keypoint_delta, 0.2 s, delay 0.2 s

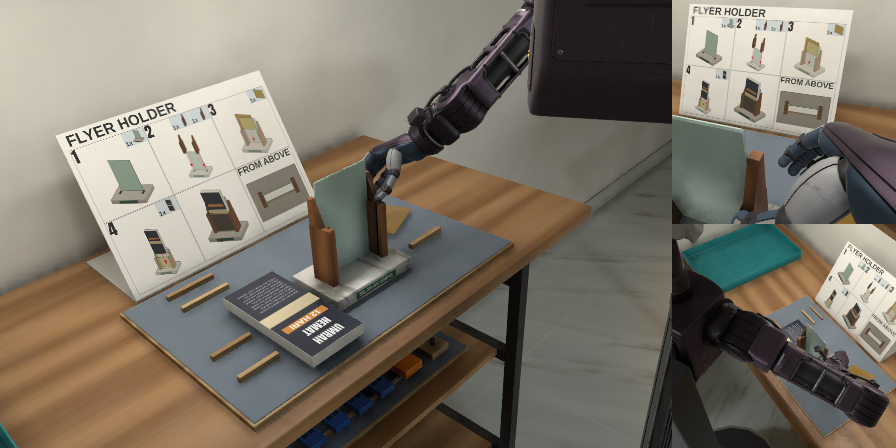R 21 501 987, -45 80 -40, -62 5 78, 54, tips 29 5 103, 18 71 105, 3 71 105, -11 73 102, -23 71 93. Base. Camera 634, -4 49 87, 100 8 0

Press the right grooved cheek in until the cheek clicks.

R495485485485505527519501486t484515502i500489500m500487500r500487500l500493499 B500500500
